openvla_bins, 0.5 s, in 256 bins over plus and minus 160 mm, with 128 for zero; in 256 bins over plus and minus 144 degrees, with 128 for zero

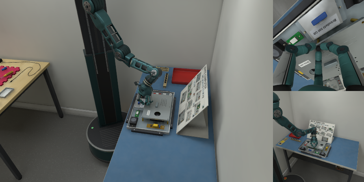R 64 80 1474, 5 78 62, 97 -19 16, 14, tips 0 -16 151, 12 7 151, -14 8 150. Base. Camera 1043, -5 -79 -62

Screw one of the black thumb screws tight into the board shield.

128 128 128 125 85 94 24 128 128 128 129 128 128 127 129 128 128 128 128
